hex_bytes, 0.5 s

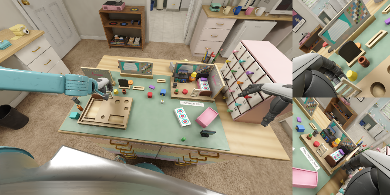R 377 326 195, 0 100 0, -10 0 100, 96, tips 15 -12 123, 21 106 124, 4 106 125. L -205 453 353, -1 100 5, -10 5 -99, 40, tips 15 -19 125, 23 -75 125, 6 -74 125. Base. Head 14 54. Camera 523, 0 81 59, 100 0 0

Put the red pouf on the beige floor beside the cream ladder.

8008008008008008000008008008008008008008008008007FD7F46FB800800800953800800800800800800800800800800800800800800
